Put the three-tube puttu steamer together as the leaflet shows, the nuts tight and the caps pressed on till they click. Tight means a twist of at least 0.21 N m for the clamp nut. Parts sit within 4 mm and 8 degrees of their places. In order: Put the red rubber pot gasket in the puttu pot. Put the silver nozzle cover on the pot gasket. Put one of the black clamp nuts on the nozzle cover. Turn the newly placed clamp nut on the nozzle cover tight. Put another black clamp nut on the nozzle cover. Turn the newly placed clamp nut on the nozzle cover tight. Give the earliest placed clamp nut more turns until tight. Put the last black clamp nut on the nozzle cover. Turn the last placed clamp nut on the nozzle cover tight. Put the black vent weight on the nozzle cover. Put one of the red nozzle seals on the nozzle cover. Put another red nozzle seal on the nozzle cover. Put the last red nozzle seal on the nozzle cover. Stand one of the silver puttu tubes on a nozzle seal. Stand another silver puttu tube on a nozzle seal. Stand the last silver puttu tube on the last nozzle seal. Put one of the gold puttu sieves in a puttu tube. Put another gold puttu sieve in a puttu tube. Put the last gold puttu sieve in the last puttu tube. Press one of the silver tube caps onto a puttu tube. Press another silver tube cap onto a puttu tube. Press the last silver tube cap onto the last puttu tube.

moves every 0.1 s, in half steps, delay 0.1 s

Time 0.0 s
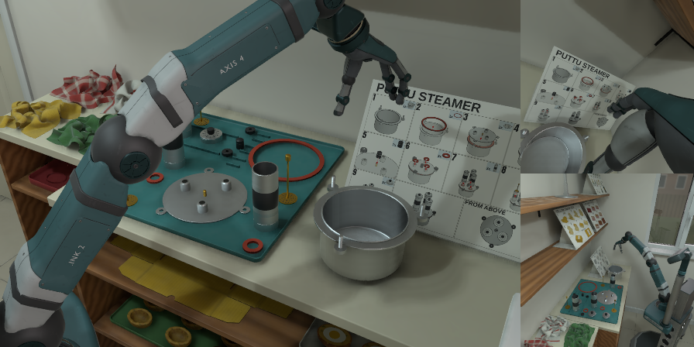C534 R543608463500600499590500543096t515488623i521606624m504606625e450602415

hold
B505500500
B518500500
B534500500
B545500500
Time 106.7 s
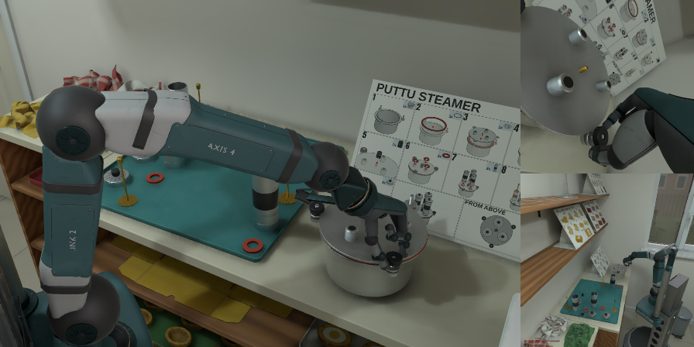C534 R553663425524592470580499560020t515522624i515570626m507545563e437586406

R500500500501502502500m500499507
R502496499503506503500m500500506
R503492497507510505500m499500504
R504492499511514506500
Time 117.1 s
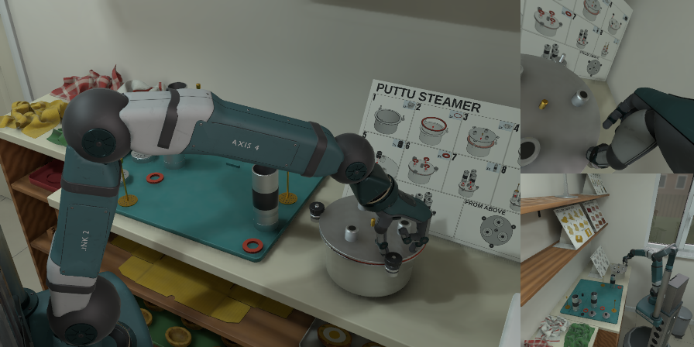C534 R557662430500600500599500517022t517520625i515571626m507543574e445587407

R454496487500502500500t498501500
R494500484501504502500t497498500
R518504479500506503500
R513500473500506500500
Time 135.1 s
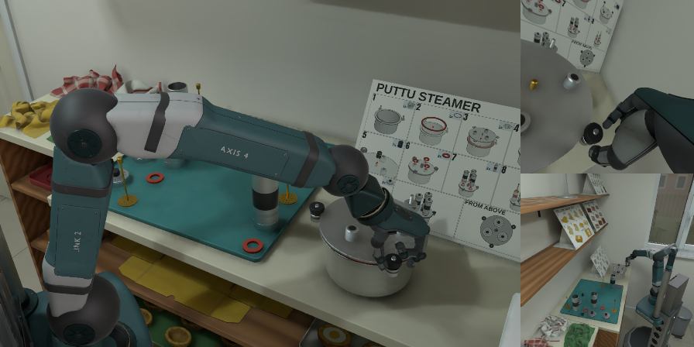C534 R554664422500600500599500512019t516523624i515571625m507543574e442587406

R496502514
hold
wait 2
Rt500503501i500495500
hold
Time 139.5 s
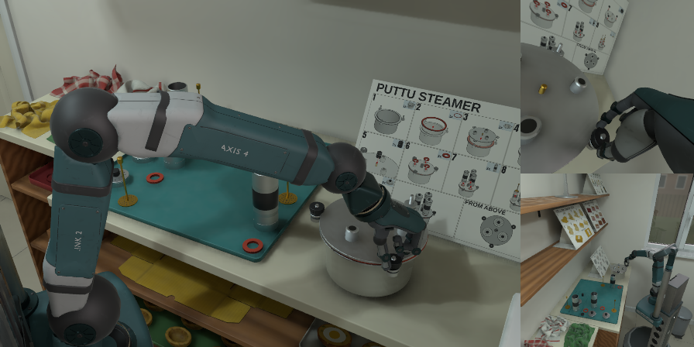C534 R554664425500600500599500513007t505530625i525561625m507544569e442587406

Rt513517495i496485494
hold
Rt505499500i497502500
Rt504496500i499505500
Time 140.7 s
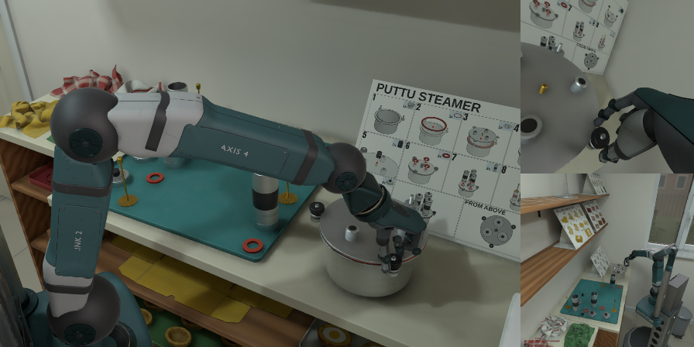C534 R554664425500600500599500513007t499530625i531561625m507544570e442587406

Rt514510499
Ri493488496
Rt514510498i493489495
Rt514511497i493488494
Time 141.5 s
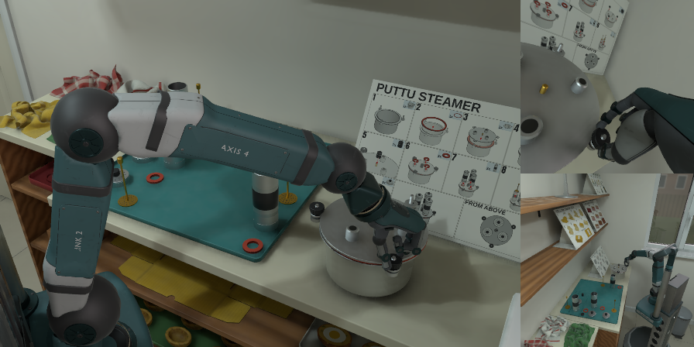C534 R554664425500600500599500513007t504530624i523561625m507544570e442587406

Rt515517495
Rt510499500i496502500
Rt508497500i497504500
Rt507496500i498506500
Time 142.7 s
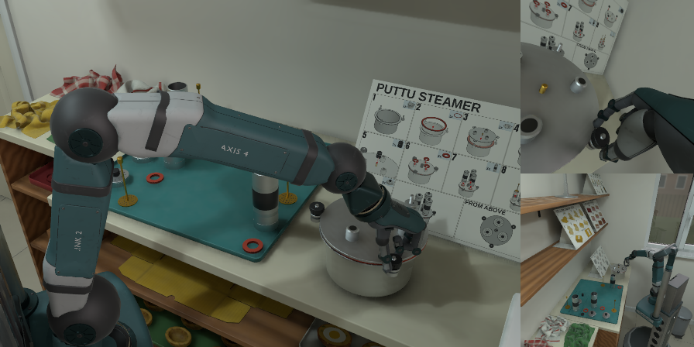C534 R554664425500600500599500513005t500532625i531559625m507544570e442587406

Rt514510499i493488496
Rt515510499
Rt516511498i494488495
Rt516512497i493488494
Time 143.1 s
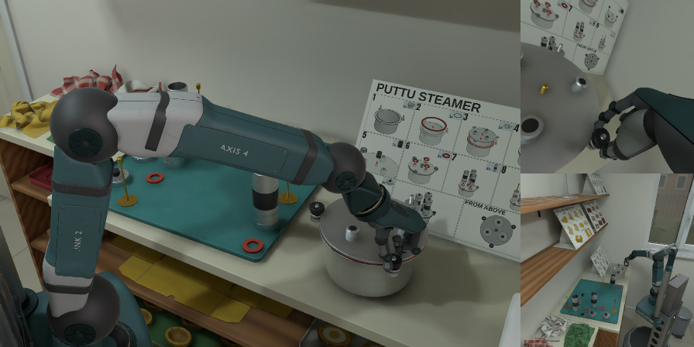C534 R554664425500600500599500513004t501532624i528559625m507544570e441587406

Rt517513496i493487494
Ri493487494
Rt518515496
Rt518516496i496485495
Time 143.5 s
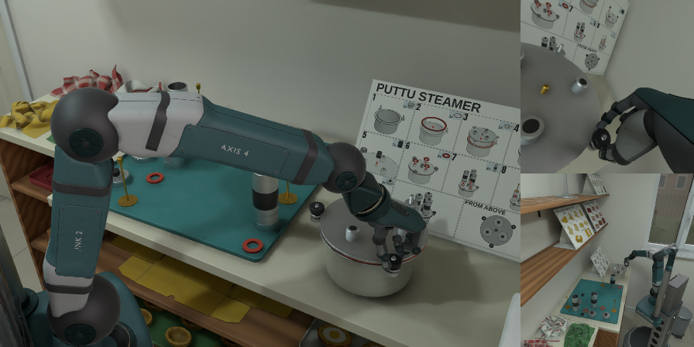C534 R554664425500600500599500514007t502530623i522562625m507544570e442587406

Ri498486495
Rt512497500i497504500
Rt511494501i498507500
Ri500507500
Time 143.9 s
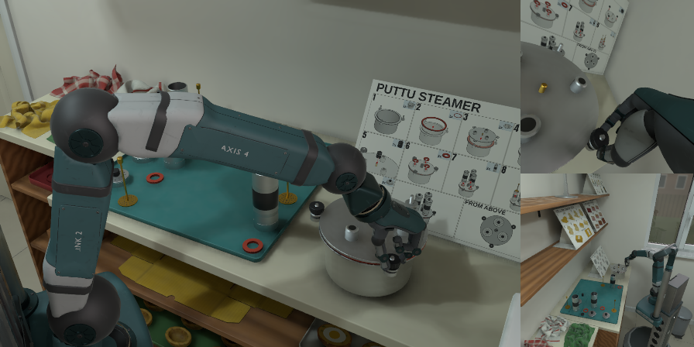C534 R554664425500600500599500514009t504528624i516561625m507544570e442587406

Rt498499500i505504500
Rt489503500i511499500
Rt485507500i514494500
Rt489508500i511492500
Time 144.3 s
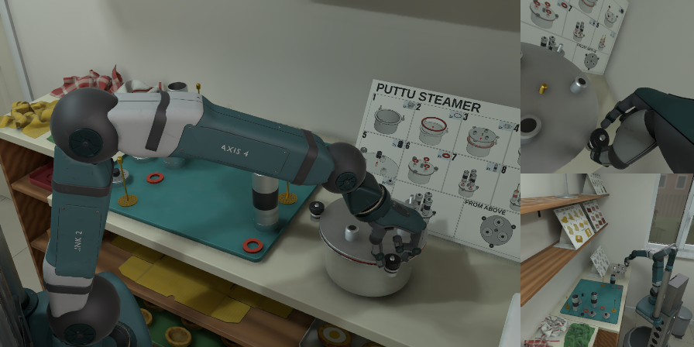C534 R554664425500600500599500513017t510523625i521568625m507544570e442587406

Rt497510499i503491499
Rt507513499i495487497
Rt512516498i492484495
Rt515511499i494489496
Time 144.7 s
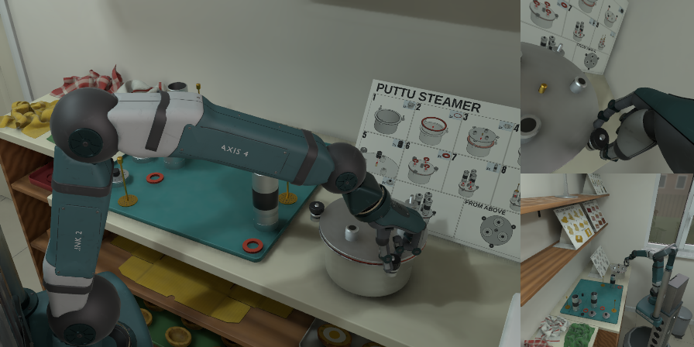C534 R554664425500600500599500513003t500533624i529558624m507544570e442587406

Ri494489496
Rt514511498i493489496
Rt515512497i493489495
Rt516512496i493489494
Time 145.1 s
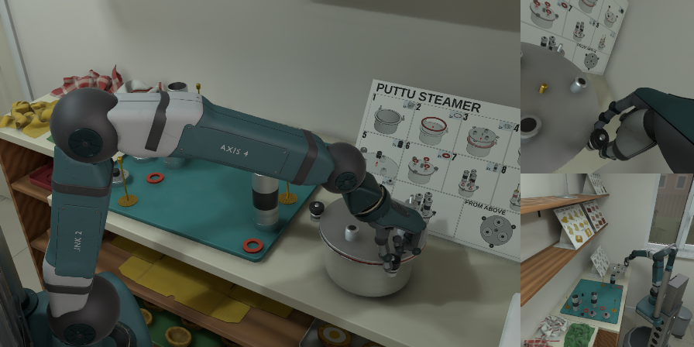C534 R554664425500600500599500513004t501532624i527558625m507544570e441587406

Rt517513496i493488494
Rt518514496i494488495
Rt519515496
Rt519517496i498487496
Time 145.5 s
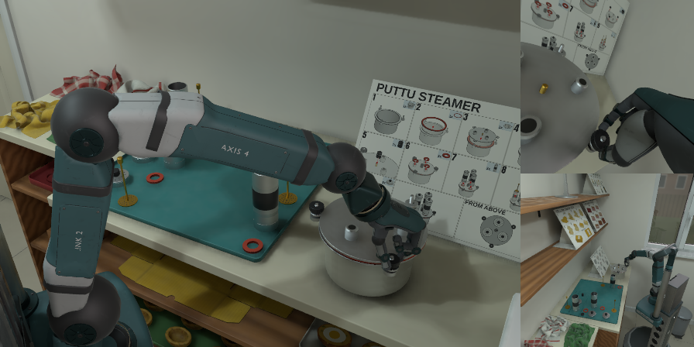C534 R554664425500600500599500514007t503529623i519560624m507544570e442587406

Rt512515496i500489496
Rt511507499i499497499
Rt511497500i499507500
Rt511494501i498509501
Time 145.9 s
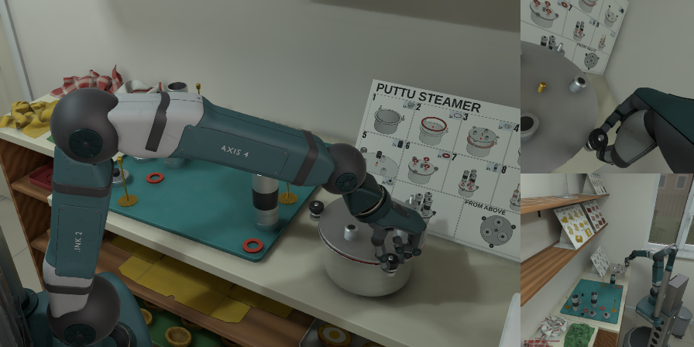C534 R554664425500600500599500513008t505528623i517560624m507544570e442587406

hold
hold
hold
Rt501501500
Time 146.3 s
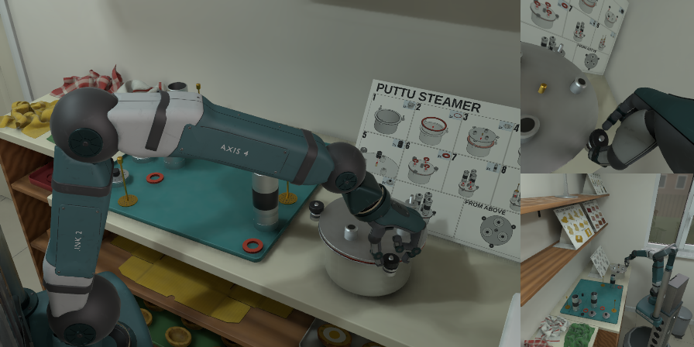C534 R554664425500600500599500513019t515521625i515568625m507544570e442587406

Rt500501500m500500501
R500500497t500502500i500501500m499500502
hold
Rt499501500i500502500m500500502
R501500502i500502500m500500502
R500498503m500500502
R497480505500498500500m500500502
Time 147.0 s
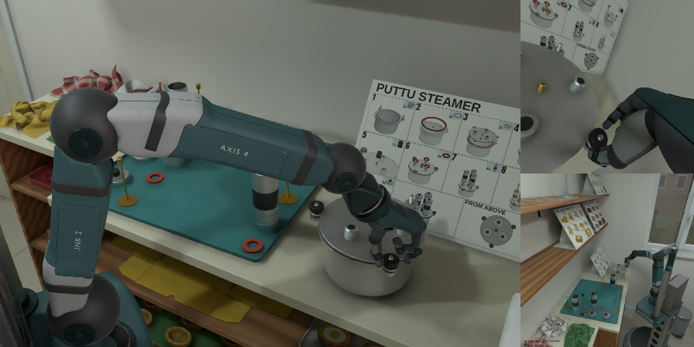C534 R554664425500600500599500513020t515522625i515570625m506543572e442587406

R492458512500496500500t500501499
R474448534500492500500
R455452558500486500500
R443462577500480500500
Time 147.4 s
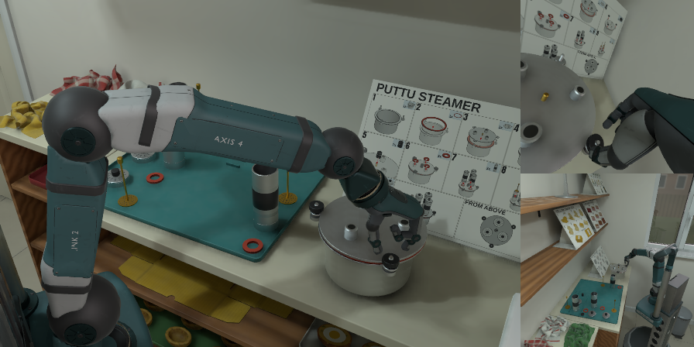C534 R551657428500600500599500516020t515523624i515572625m506543574e438586406

R436474585500478500500t500500501
R433490591500476500500
R432504592501476502500
R436518591501476502500
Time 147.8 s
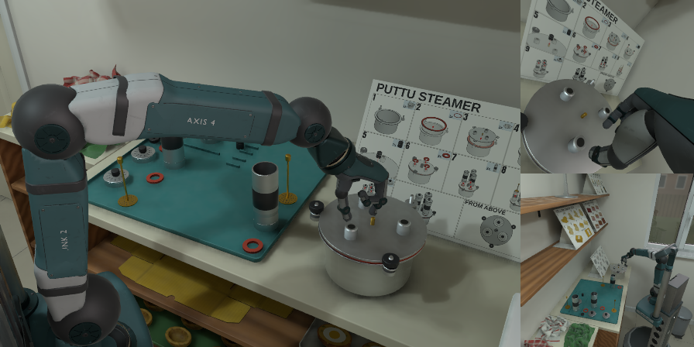C534 R539651444501600499595499531020t515522625i515572625m506543574e429585405

R441530584501478502500
R450532570501480502500
R461526553501486502500
R477516534501492502500
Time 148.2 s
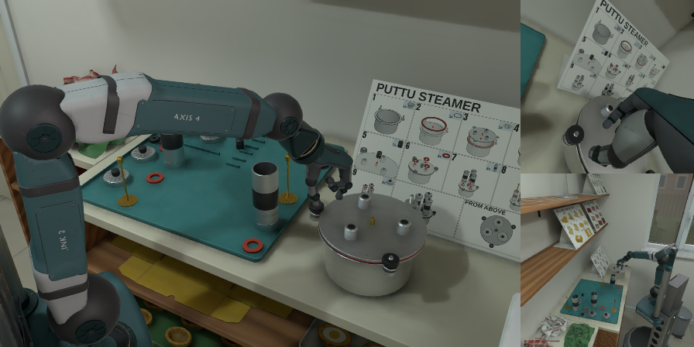C534 R527656460500600499589500546020t515523625i515572625m506543574e426585405

hold
hold
hold
hold
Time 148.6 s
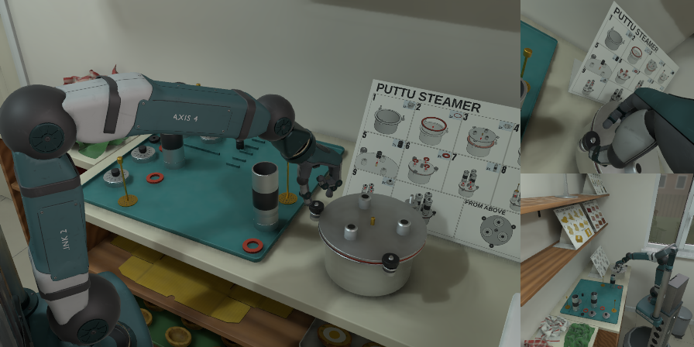C534 R524658464500600500587500549020t515523625i515572625m506543574e426585405

hold
R497508500
R497518500
R497522500
R497520497
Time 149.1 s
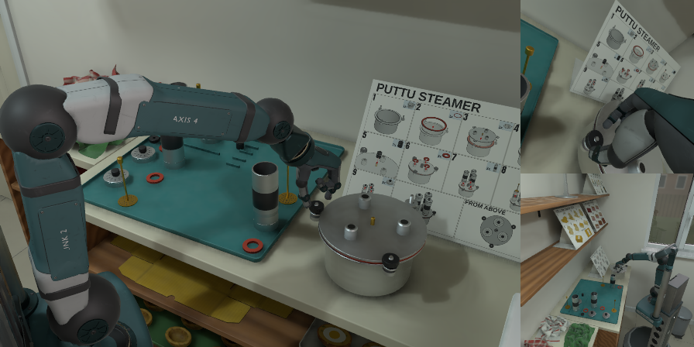C534 R524660464500600500587500549020t515523625i515572625m506543574e426585405

R508512482500504500500
R519504470500508500500
R532502485
R535500507
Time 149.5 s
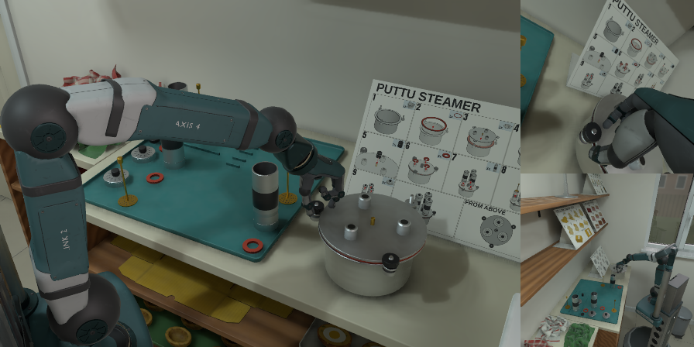C534 R526663461500600500589500546020t515523625i515572625m506543574e427585405

R515500514500498500500
R488500511502496499500
R477498513502494499500t502501499
R480500520500494500500
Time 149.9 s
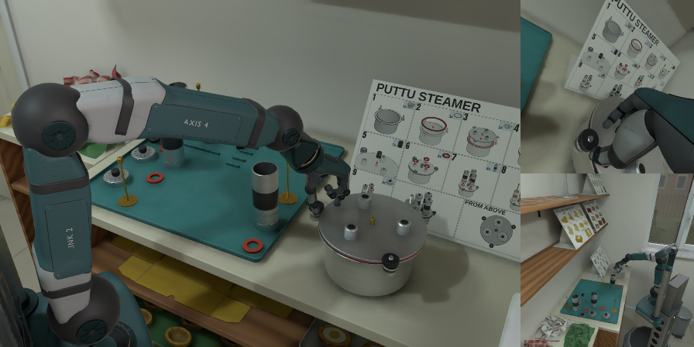C534 R527663463500600500588500547021t513522625i515572625m506543574e429585407

R486502526500494500500
R490500531500494500500t505503500
R498500531500494500500t506506500
R498500525500496500500
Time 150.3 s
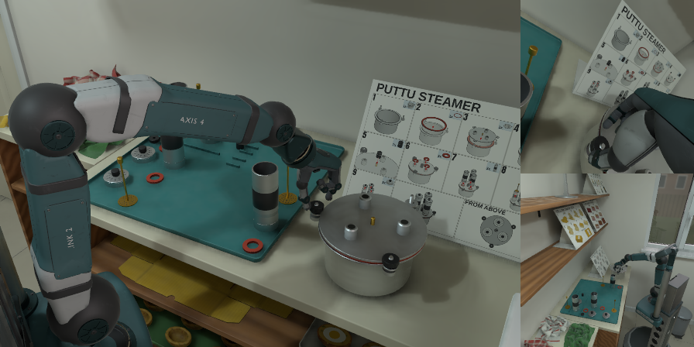C534 R525662468500600500586500551025t514517624i515572625m506543574e429585407

R472500501t503509499
R445498474500498500500
R461498471500500500500t498500500
R501500483500504500500t498498501
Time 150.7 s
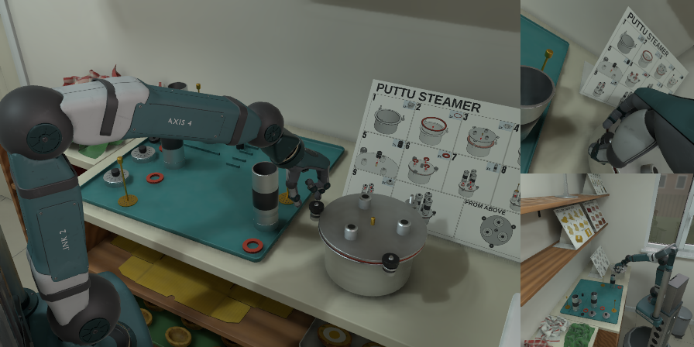C534 R518662467501600500585499553017t518526624i515572625m506543574e425585404

R523502487500506500500t498497501
R524500479500508500500t499498500
R517502471500508500500
R513504467498508501500i499498500
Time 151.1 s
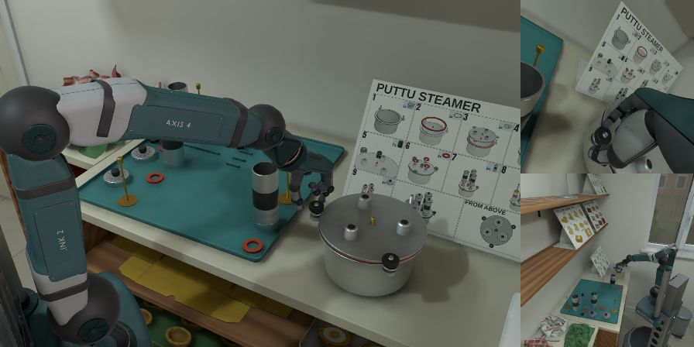C534 R521662464501600500587499549021t516523625i516574626m506543574e424585404

R505504466498508501500i499496500
R500502470
R513500491i500496499
R528500507
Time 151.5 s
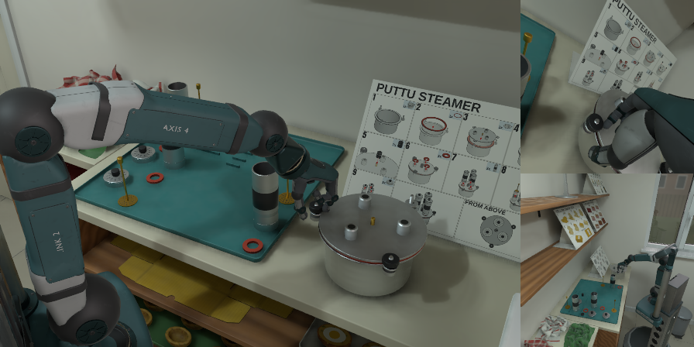C534 R522663458500600500589500546020t515522624i515571626m506543574e423585403

R525502510i501500500
R510500505i500501500
hold
hold
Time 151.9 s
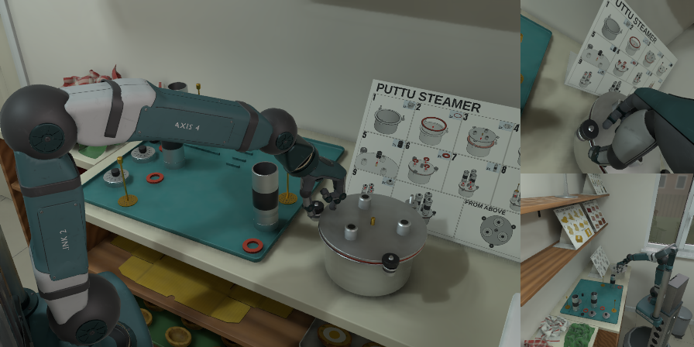C534 R526663460500600500589500546019t515522624i515570625m506543574e426585405

hold
hold
hold
hold
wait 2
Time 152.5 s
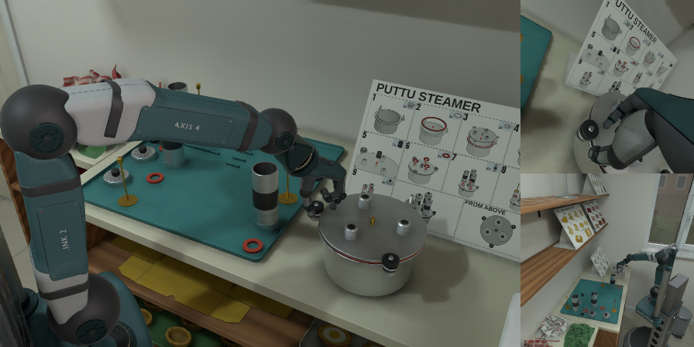C534 R526663460500600500589500546020t515522624i515571625m506543574e426585405

hold
hold
hold
hold
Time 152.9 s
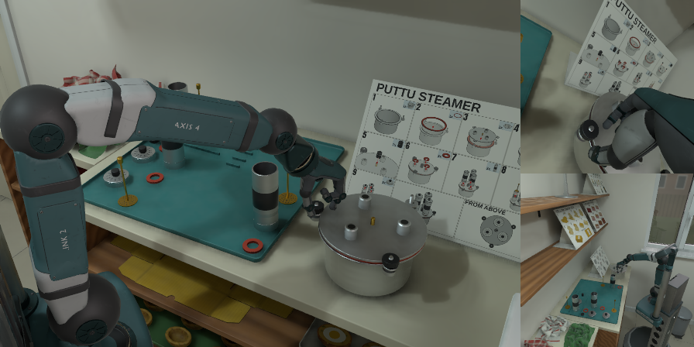C534 R526663460500600500589500546020t515522624i515571625m506543574e426585405

R518500508
R531502518
R517502517
R489500512500498500500
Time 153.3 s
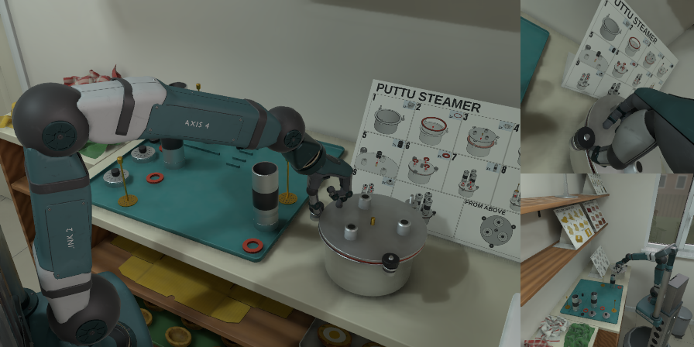C534 R530663462500600500589500546020t515522624i515571625m506543574e430585407

R475498514502494499500
R479500521500494500500t502501500
R486500526500494500500
R490500531500494500500t506503500
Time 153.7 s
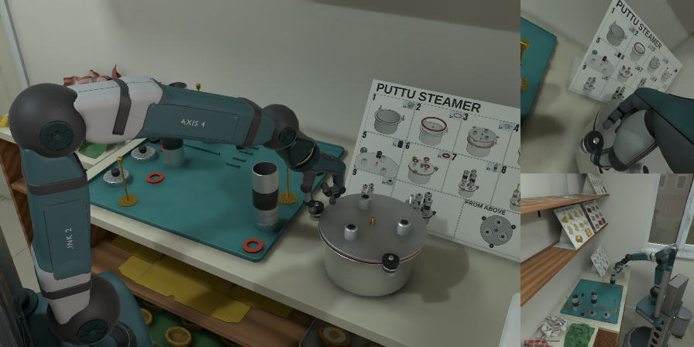C534 R526663465500600500587500549022t510520624i515571625m506543574e429585406

R496502532500494500500t507505500
R498502525500496500500t507506500
R472502501t506508499
R446500475t503508499
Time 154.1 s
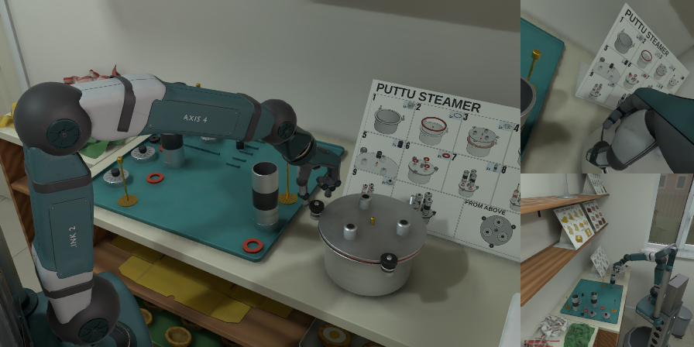C534 R525663470500600500585500552023t516519625i515571625m506543574e430585407

R461496471t499501500
R501498483500504500500t497498500
R525504486498506501500i500499500
R524502476498508501500
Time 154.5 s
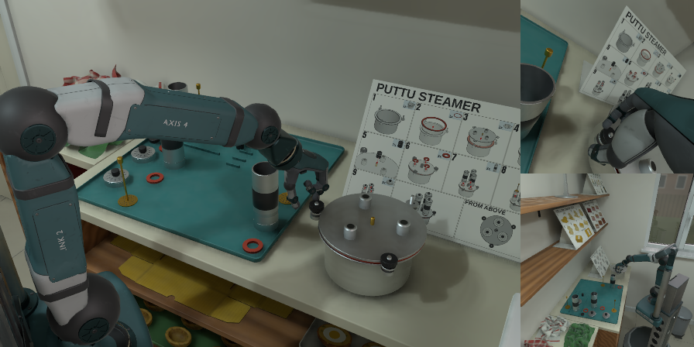C534 R518662466501600500585499552018t517524624i516571625m506543574e423585403

R519502467498508501500
R514504464498508501500i498498500
R505506463498508501500i498496500
R502502472500506500500i499495500
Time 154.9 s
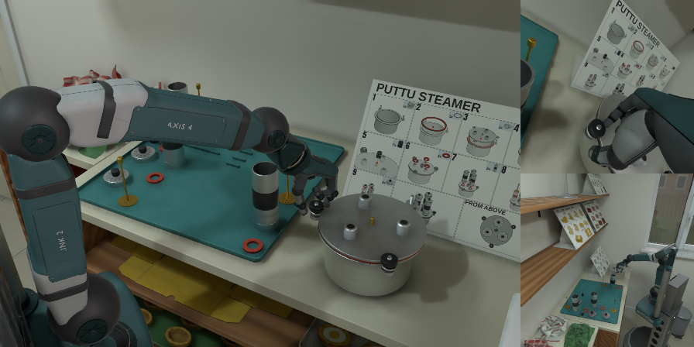C534 R522663460500600500588500547021t516523624i514574626m506543574e424585404

R513500491i500497500
R529500509i501499500
R525502510i501501500
R511500504
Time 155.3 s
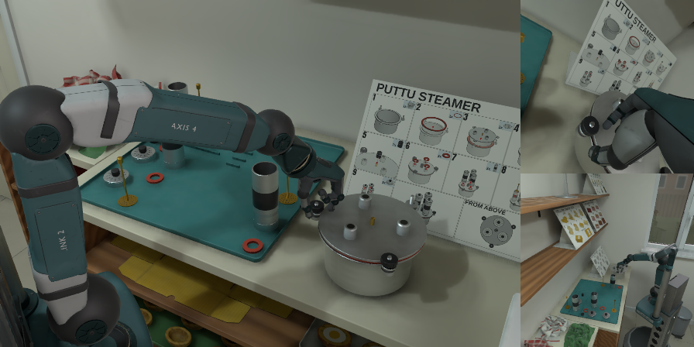C534 R526663460500600500589500545019t516523624i515570626m506543574e425585404

hold
R500500500
hold
hold
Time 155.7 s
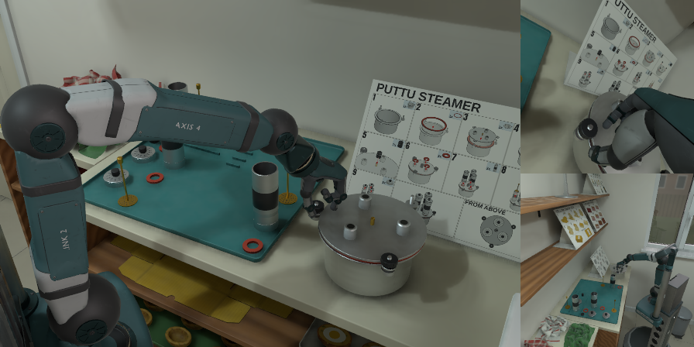C534 R526663460500600500589500545019t516523624i515571626m506543574e427585405

R495502510500498500500
R490504519500494500500
R487504525500494500500
R489504523500494500500
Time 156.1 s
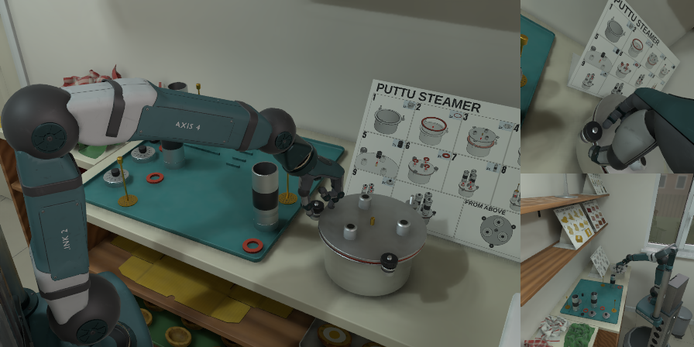C534 R525663462500600500588500548019t516523624i515571626m506543574e427585405

R492502515
hold
hold
hold
